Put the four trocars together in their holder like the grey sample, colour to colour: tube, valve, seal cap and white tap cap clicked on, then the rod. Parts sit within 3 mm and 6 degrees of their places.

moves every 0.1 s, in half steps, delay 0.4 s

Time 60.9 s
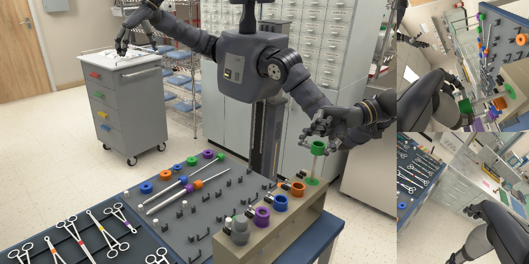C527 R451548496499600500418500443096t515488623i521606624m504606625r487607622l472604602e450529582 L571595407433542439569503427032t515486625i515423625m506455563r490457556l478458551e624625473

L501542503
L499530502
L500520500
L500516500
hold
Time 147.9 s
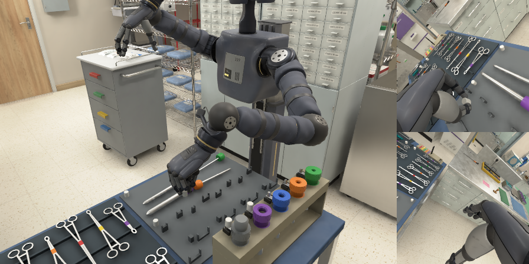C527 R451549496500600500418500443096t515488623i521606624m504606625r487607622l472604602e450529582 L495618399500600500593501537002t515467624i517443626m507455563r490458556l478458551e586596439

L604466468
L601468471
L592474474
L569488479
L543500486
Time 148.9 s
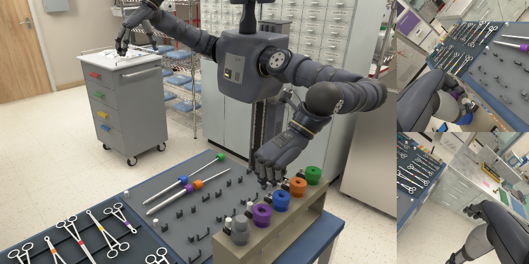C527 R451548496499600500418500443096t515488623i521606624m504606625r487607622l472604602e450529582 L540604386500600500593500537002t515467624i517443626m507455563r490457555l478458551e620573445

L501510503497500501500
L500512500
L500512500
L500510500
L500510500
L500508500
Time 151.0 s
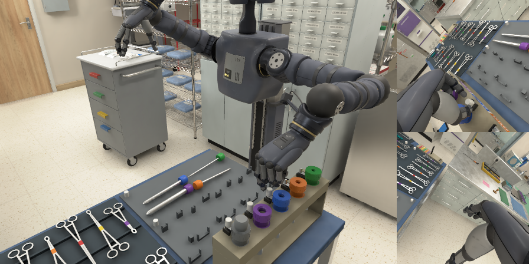C527 R451548496499600500418500443096t515488623i521606624m504606625r487607622l472604602e450529582 L541604386499600499593501537008t515471624i516438626m507457567r490458558l478459553e621572446

L502504501t500496500i501506499
L500506500t500496500
Lt500496500i500502500
Lt500496500
Lt500495500
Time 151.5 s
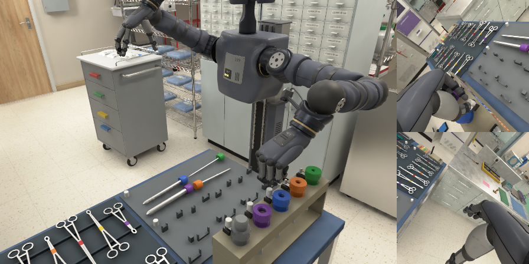C527 R451549496499600500418500443096t515488623i521606624m504606625r487607622l472604602e450529582 L541604386500600500593500537000t515463624i516447625m507456574r490460566l479461560e620573445

Lt501496499i501505499r500500499
L500502500t501491497i502510497m500500498r500500497l500500498
L500506500t501495498i501506498m500500497l500500497
L500510500m500500497r500500497
L500516500m500500497r500500497l501499498
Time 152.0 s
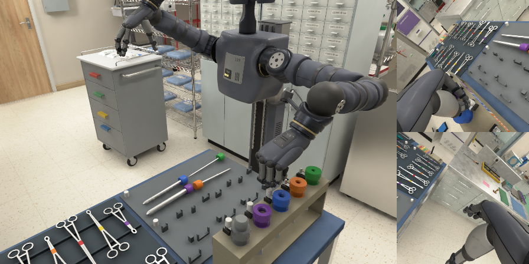C527 R451549496499600500418500443096t515488623i521606624m504606625r487607622l472604602e450529582 L541604386500600500593500537000t515460625i516448626m507456574r490460566l479461560e620573445

L500520500m500500497r500499498l500499498
L500526500t501491497i502509497r500499498
L500532500t501489496i502511496m500500497r500499497l500500498
L500532496m500500497l500499498
L500532496i501511496m500500497r500499497l501499498
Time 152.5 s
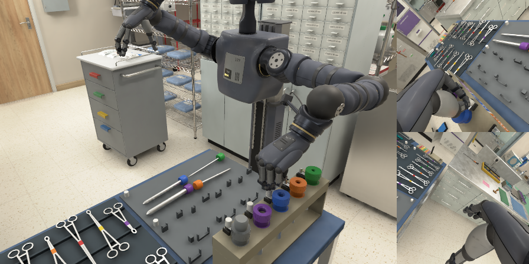C527 R451548496499600500418499443096t515488623i521606624m504606625r487607622l472604602e450529582 L541606386499600500593501537000t515460624i517449625m507456570r490460562l479460556e621572446

L500530496t501490497m500500497r500499497l501499498
hold
Lm500499498l500499498
Lm500499498r499499499
L500526496i502511496
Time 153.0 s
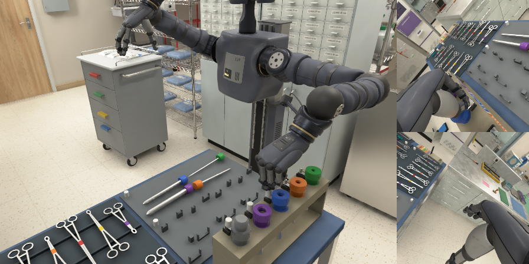C527 R451548497499600500418499443096t515488623i521606624m504606625r487607622l472604602e450529582 L541607387499600499593502537000t515459624i517449625m507456565r490458558l479459553e622571446

L500508496t501494498i501507497m500500502r500500501l500501501
L496488495t501500499i500499499m500501506r500503504l500501502
L479472498501498498500t500504500i499494500m500503509r500503507l501502507
L452468506500494500500m499501509r500501508
L418492514500492500500t500511500i498488500m500500503r500500505l500501505
L392520518498492499500t501510500i499489500m500500502r500499503l500501502
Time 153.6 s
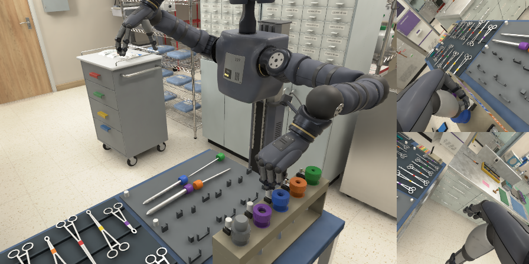C527 R451549496499600500418500443096t515488623i521606624m504606625r487607622l472604602e450529582 L540606386500600500593500537000t515460624i517449625m507456565r490458558l478459552e620573445

L381536517498492499500m500499501r500500501l500500501
L382542515500494500500r500500501l500500501
L386546515500494500500
L387546518499492502500
L387548518499492502500
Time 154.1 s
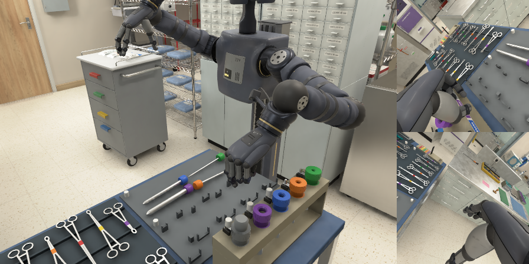C527 R451548496499600500418499443096t515488623i521606624m504606625r487607622l472604602e450529582 L517606389500600500590500543009t515471624i515435625m507457573r490460566l479461559e600589439

L388552516499494502500
L393552515497494501500
L403550513498492499500
L431544512500494500500e443506514
L461536507499496502500
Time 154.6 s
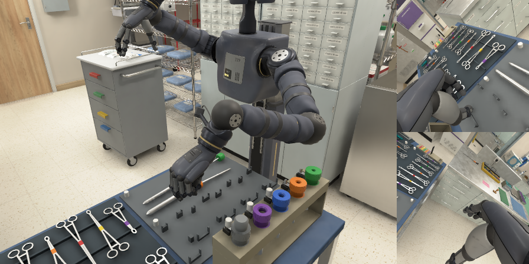C527 R451548496499600500418499443096t515488623i521606624m504606625r487607622l472604602e450529582 L486620394500600501587500549012t515472624i515434625m506456574r490460566l478461559e574598439

L484522501
hold
hold
hold
L502518501
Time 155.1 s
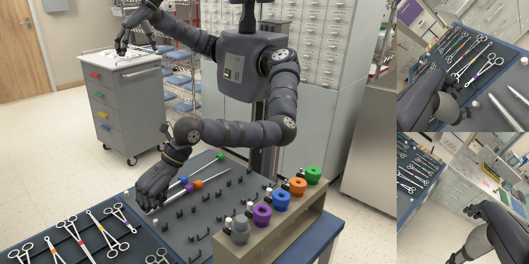C527 R451549496499600500418500443096t515488623i521606624m504606625r487607622l472604602e450529583 L469630396500600500585500553012t515472624i515434625m506456574r490460566l478461559e560600442

L502536501
L502544501
L500540500
L500530500
L500516500t500497500i500503500
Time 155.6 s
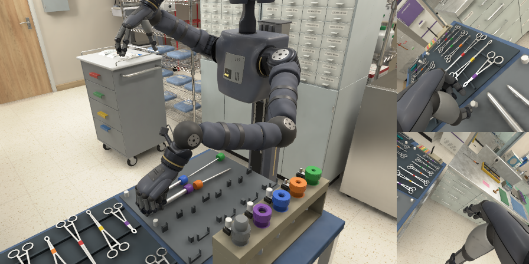C527 R451548496499600500418500443096t515488623i521606624m504606625r487607622l472604602e450529583 L469634396500600500585500553012t515472624i515434625m506456574r490460566l478461559e560602443

L500508500t500496500i500504500
Li500504500
Lt499497500i500504500
Lt499497500i500504500
L502500501i500505500
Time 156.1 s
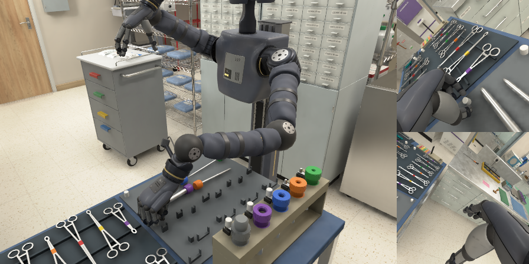C527 R451548496499600500418500443096t515488623i521606624m504606625r487607622l472604602e450529583 L469641396500600500585500553009t516470624i515436625m506456574r490460566l478461559e561604444

Lt500497500i501505500
L500500500t501499500i501503499
Lt501494498i501506497m500500498r500500498l501500498
Lt501490497i501508497m500500497r500500497
Lm500500497l501500497
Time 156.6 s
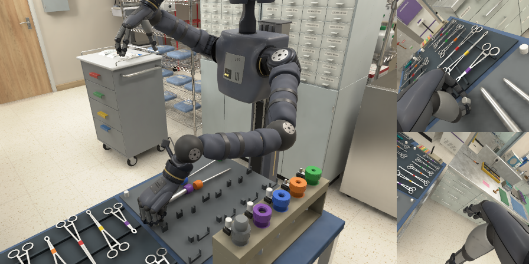C527 R451548496499600500418500443096t515488623i521606624m504606625r487607622l472604602e450529583 L469641396500600500585500553003t515467624i516441626m506456574r490460566l478461559e561605444

Li501508497m500500497r500500497
Li501509497m500500497r500500497l501500498
L502496501m500500497l500500498
L506478501m500500497r500500497l500500498
L515458501
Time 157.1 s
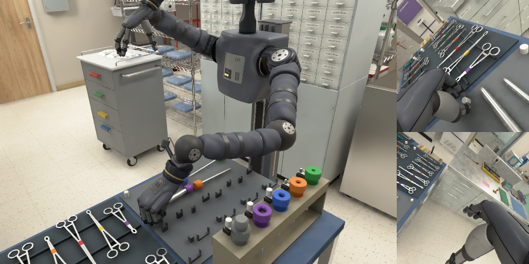C527 R451549496499600500418500443096t515488623i521606624m504606625r487607622l472604602e450529583 L469641396500600500585500553002t515466624i516442625m506456571r490460563l479461557e561605444

L546446502m500500497r500499497l500499498
L580444501
L598446501
L605450502m500500497r500499498l500499498
L605454502
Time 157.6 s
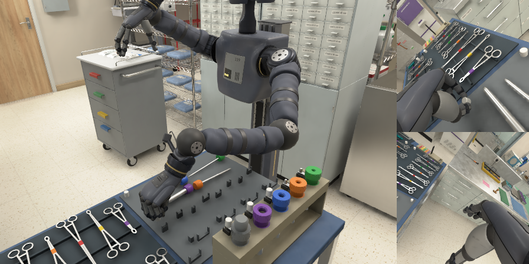C527 R451549496500600500418500443096t515488623i521606624m504606625r487607622l472604602e450529583 L474634396500600500585500553002t515466624i516442625m506456567r490460559l479460554e566603442

L605458502
L607458501r499499499l500499499e606450503
L609458502
L609460502
L609462502
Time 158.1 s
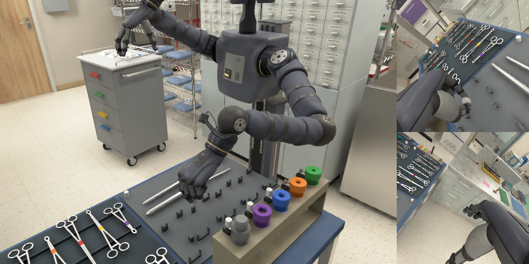C527 R451549496500600500418500443096t515488623i521606624m504606625r487607622l472604602e450529582 L502620397500600499585501553002t515466624i516442625m507455563r490458557l478459551e593597440

L606462503
L605462505e586338560
L602466503e564376564
L595474500
L571490498
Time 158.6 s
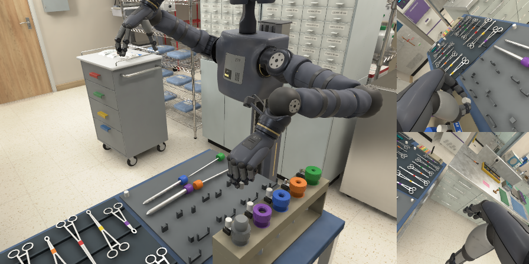C527 R451548495499600500418500443096t515488623i521606624m504606625r487607622l472604602e450529582 L532610397500600499585500553002t515466624i516442625m507455563r490458556l478458551e623569447

L545500501
L521504499
hold
hold
hold
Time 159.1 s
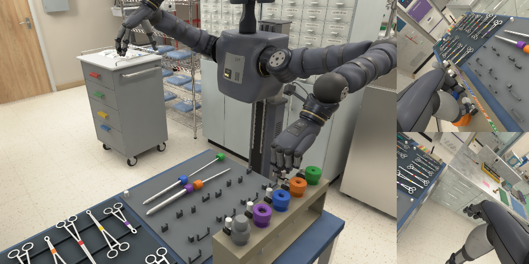C527 R451548496499600500418500443096t515488623i521606624m504606625r487607622l472604602e450529583 L553605398499600500585501553002t515466624i516442625m507455563r490458556l478458551e635548460

L499504502498500499500
L499508502
L499510502498500499500
L499510502
L500510500
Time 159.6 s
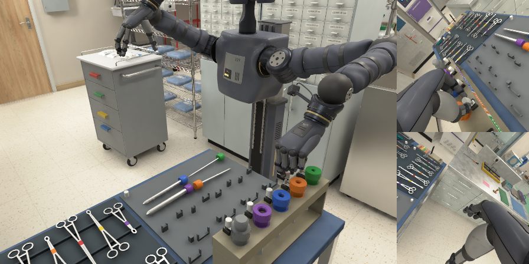C527 R451549496499600500418500443096t515488623i521606624m504606625r487607622l472604602e450529582 L554605398500600499585500553002t515466624i516442625m507455563r490458556l478458551e635548461

L500510500
L500508500
hold
hold
L499500502
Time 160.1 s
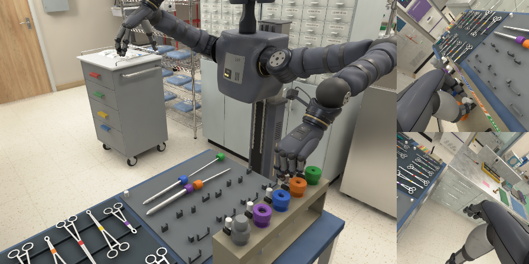C527 R451548496499600500418500443096t515488623i521606624m504606625r487607622l472604602e450529582 L554608398500600499585500553002t515466624i516442625m507455563r490458556l478458551e635548460

hold
hold
Lt502493498i501506498r500499500
L500498500t500498499i500502499
Lt500501500i500499500r500501500
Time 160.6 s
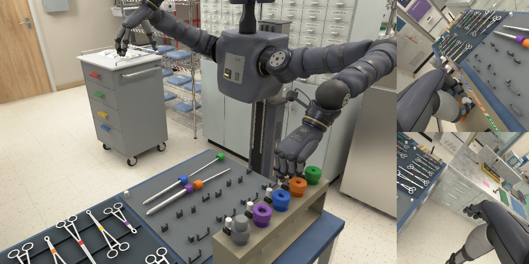C527 R451549496499600500418500443096t515488623i521606624m504606625r487607622l472604602e450529582 L554609398500600499585500553002t515466624i516442625m507455563r490458556l478458551e635548460

L500496500t500502500i500498500r500501500
L500488500t500503500i500497500
L500480500
L502480501m500500501r500500501l500500501
L499482502t500496500i500503500m500501511r500502510l501503509
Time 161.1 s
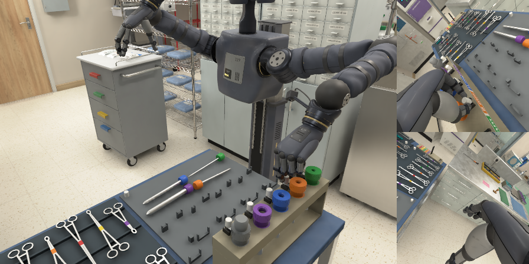C527 R451549496499600500418500443096t515488623i521606624m504606625r487607622l472604602e450529582 L554608398500600499585500553004t515467624i516440625m507455563r490458556l478458551e635548460

L499488502
L500492500r500501508
Lt500497500i500504500
L500500500502500501500t500497500
L500504500i500504500
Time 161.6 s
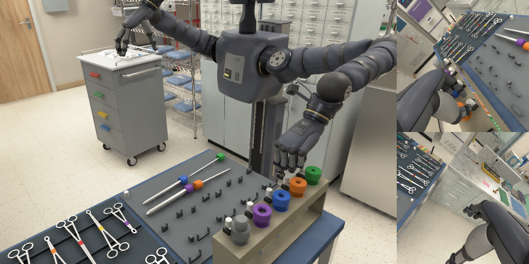C527 R451548496499600500418500443096t515488623i521606624m504606625r487607622l472604602e450529582 L554604398500600499585500553003t515467624i516440625m507457571r490460564l479461557e635548461

L498506499t500497500i501504500
Lt500497500i501504500
L500502500t500497500i501504500
Lt500497500i500503500
Lt500496500
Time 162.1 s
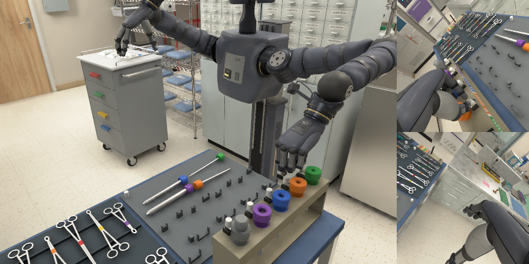C527 R451548496499600500418500443096t515488623i521606624m504606625r487607622l472604602e450529582 L554604398500600499585500553000t515463624i516445625m507457574r490460566l479461560e635548461

Lt500497500
L500504500t500495499i501506498r500500499l500500499
L500510500i501507498m500500497r500500497l500500497
L500516500
L500520500m500500497r500500497
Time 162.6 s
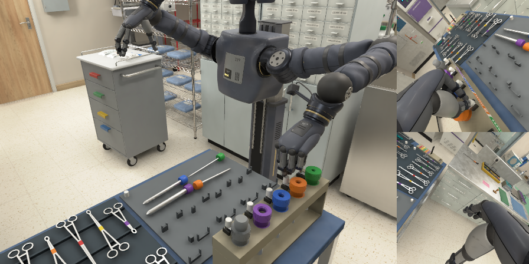C527 R451548496499600500418500443096t515488623i521606624m504606625r487607622l472604602e450529582 L554604398500600499585500553000t515460625i516447626m507457574r490460566l479461560e635548461

L502526501t501491497i502509497m500500497r500499498l501499498
L501532498t501489496i502511496m500500497r500500497l501499498
Lm500500497l501499498
Lm500500497r500500497l500500498
L501530498m500500497l500500498
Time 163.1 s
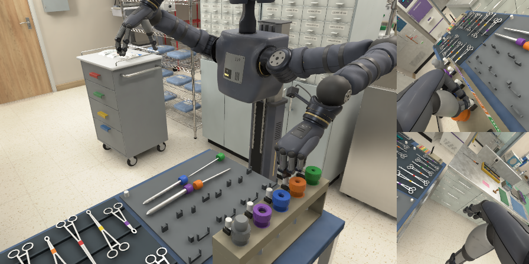C527 R451548497499600500418499443096t515488623i521606624m504606625r487607622l472604602e450529582 L553606398499600498585501553000t515459624i517449626m507456570r490460562l479461556e635549460

Lm500500497r500499497l500500498
hold
Lm500499498r500499498l500499498
L502526496t501490497
L502508496t501493498i501507498m500500501r500500501l500500501
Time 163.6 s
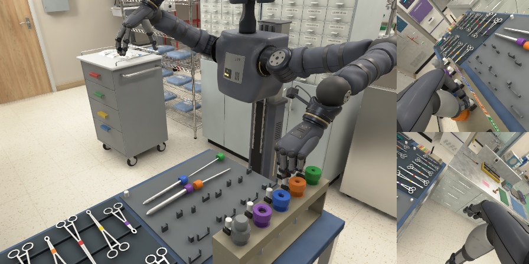C527 R451548497499600500418499443096t515488623i521606624m504606625r487607622l472604602e450529582 L553606398499600498585502553000t515459624i517449625m507456565r490460559l479460553e635549460

L498486499t501500499i500499499m500500506l501501504
L478470502503500499500t500504500i498492501r500501506l501502507
L453464512t500502500i499493501m500500506
L419484526t500509500i498487500m500500506
L394506531t500510500i498484501r500500502l500500502
L397520525r500500502
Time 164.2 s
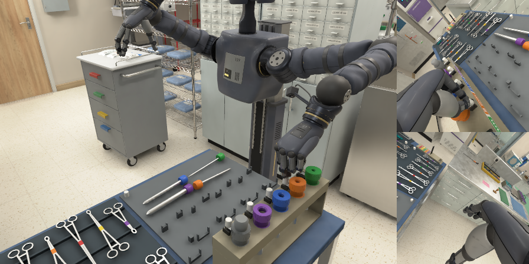C527 R451549495499600500418500443096t515488623i521606624m504606625r487607622l472604602e450529582 L553605398500600500585500553000t515461624i517450625m507456567r490459559l479460554e634549460

L416522519i499495499r500500502
L423518519i500500499r500500502e421642457
L407518524e392630465
L387522532
L379530534
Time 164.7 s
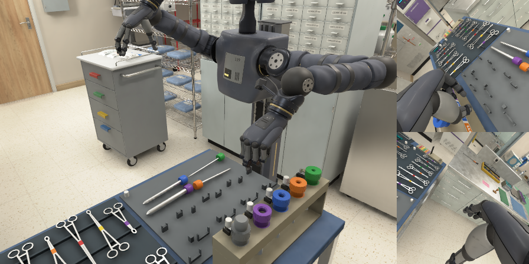C527 R451549496499600500418500443096t515488623i521606624m504606625r487607622l472604602e450529583 L529604404501600500585499553012t515471624i515433627m507456574r490460564l479461559e621572446

L380530532
L382530531
L385532531
L385534531
L384534532
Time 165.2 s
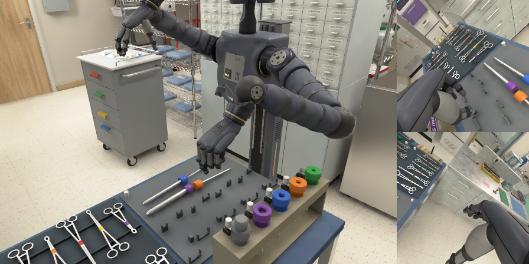C527 R451549496499600500418500443096t515488623i521606624m504606625r487607622l472604602e450529582 L501610411500600500585499553012t515472624i515434626m507456574r490460566l479461559e589597439

L385534531
L388536530
L390538529
L401538525
L430536518
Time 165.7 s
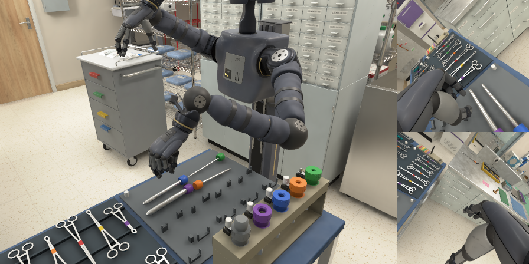C527 R451548496499600500418499443096t515488623i521606624m504606625r487607622l472604602e450529582 L469619420501600500585499553012t515472624i515434626m507456574r490460566l479461559e559603443

L459530510
L483518502
L496506500
hold
hold
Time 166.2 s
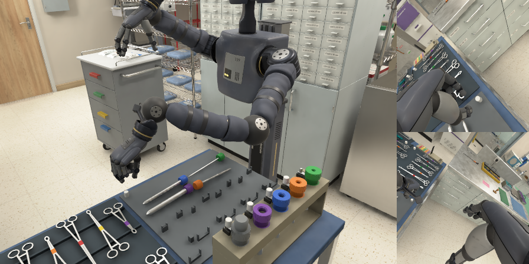C527 R451549496499600500418500443096t515488623i521606624m504606625r487607622l472604602e450529582 L444629427501600500585499553012t515472624i515434626m507456574r490460566l479461559e540603452

L501518498
L501536498
L501544498
L500540500
L502530501
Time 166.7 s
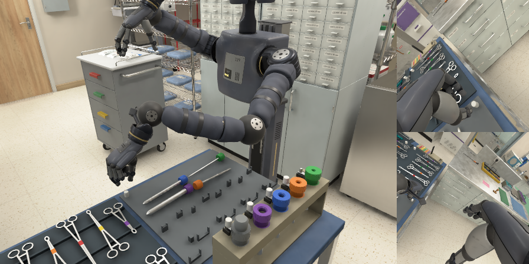C527 R451548496499600500418500443096t515488623i521606624m504606625r487607622l472604602e450529582 L442630427500600500585500553012t515472624i515434626m507456574r490460566l479461559e540604452

L502518501t500496500i500505500
L500508500t500495500i501506500
Li501506500
L500502500t500496500i501506500
Lt500496500i500506500
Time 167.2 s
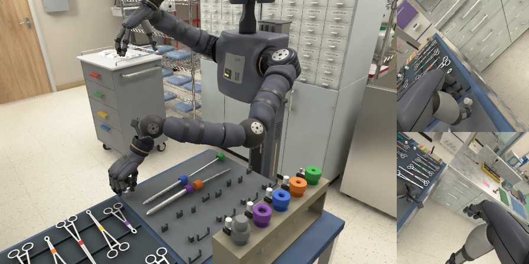C527 R451549496499600500418500443096t515488623i521606624m504606625r487607622l472604602e450529582 L443641427500600500585500553012t515472624i515434626m507456574r490460566l479461559e541608454

Lt500500499i500502499
Lt501496499i501506498m500501499r500500499l500500499
Lt501491497i502509496m500500497r500500497l500500497
Lt501489497i502509497l501500497
Li502510497m500500497r500500497
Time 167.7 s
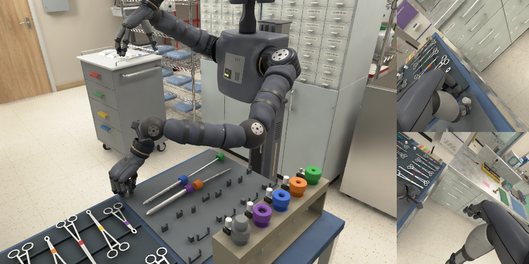C527 R451548496499600500418500443096t515488623i521606624m504606625r487607622l472604602e450529582 L442641427500600500585500553004t515467625i516441627m507456574r490460566l479461559e541608454

Li501509497m500500497r500500497l501499498
Lm500500497l501500498
Lm500500497r500500497l500500498
L502496501m500500497r500500497l500500498
L509476500
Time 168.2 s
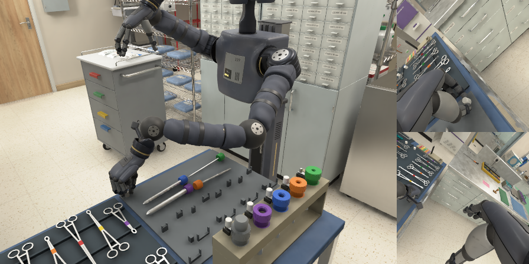C527 R451549496499600500418500443096t515488623i521606624m504606625r487607622l472604602e450529582 L442641427500600500585500553002t515467624i517443626m507456571r490460562l479461557e541608454

L524456497m500500497r500499498l500499498
L561448491e558492467
L597450487m500500497r499499498l500499498
L615458483
L619462483
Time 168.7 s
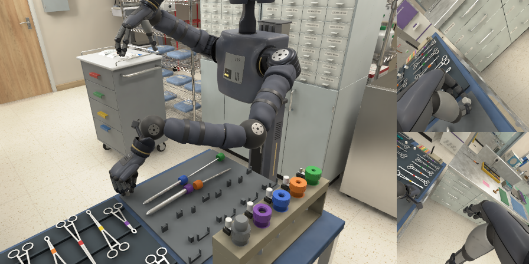C527 R451549496499600500418500443096t515488623i521606624m504606625r487607622l472604602e450529582 L444638427500600500585500553002t515467624i516443625m507456567r491460559l479460553e543607452

L621464484m500499499r500498499l500499499
L621466484
L621468484
L621468484
L621468484
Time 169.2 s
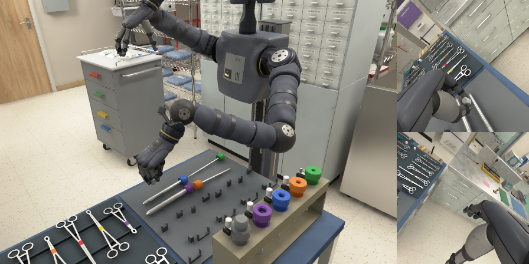C527 R451548496499600500418500443096t515488623i521606624m504606625r487607622l472604602e450529582 L471626422499600499585501553002t515467624i516443625m507456564r490459557l478459551e570606443

L617470482
L598474485
L577480490e591416516
L568484490
L565484491
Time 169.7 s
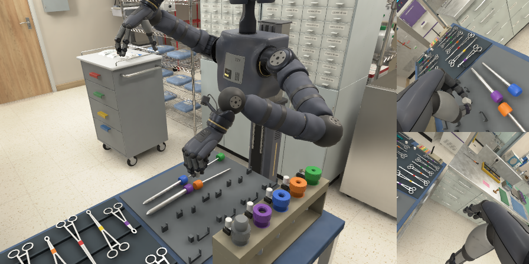C527 R451549496500600500418500443096t515488623i521606624m504606625r487607622l472604602e450529582 L504617418500600499585501553003t515467624i516443625m507455563r490457556l478458551e603595442

L564482495e559334542
L566482494e546370551
L571482489e538406553
L587482484
L608478482
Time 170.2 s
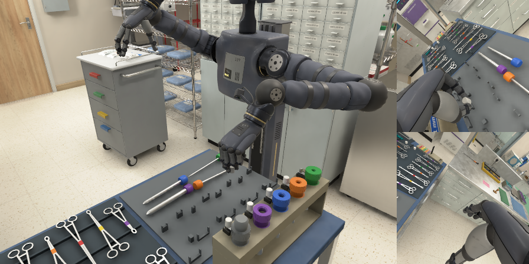C527 R451549495499600500418500443096t515488623i521606624m504606625r487607622l472604602e450529582 L525612415501600500585500552003t515467624i516443625m507455563r490457556l478458551e625560449

L617476484
L611478485
L587490489
L556502491
L527506496
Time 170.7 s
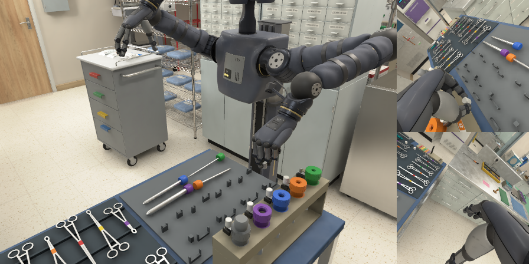C527 R451549496500600500418500443096t515488623i521606624m504606625r487607622l472604602e450529582 L550606411500600500585500553003t515467624i516443625m507455563r490457556l478458551e638541467

L507504499
hold
hold
L500498500
hold
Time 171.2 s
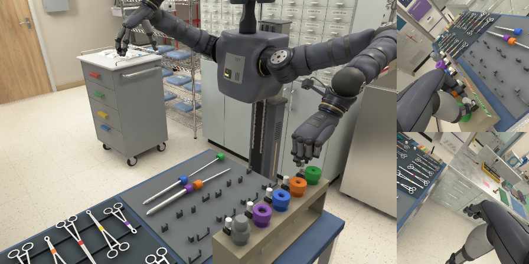C527 R451549496499600500418500443096t515488623i521606624m504606625r487607622l472604602e450529582 L567605409500600500585500553003t515467624i516443625m507455563r490457556l478458551e644541475

L500502500
L500504500497500501500
L500508500
L500510500497500501500
L500512500
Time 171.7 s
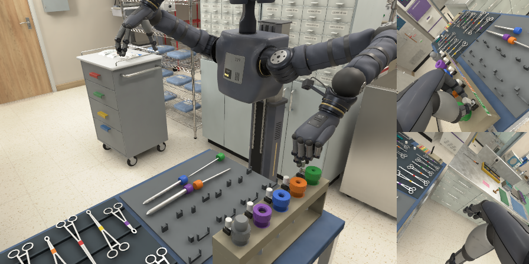C527 R451549496499600500418500443096t515488623i521606624m504606625r487607622l472604602e450529582 L567605409500600500585500553003t515467624i516443625m507455563r490457556l478458551e644541475

L500510500
L499508502
L499506502
L500504500
hold
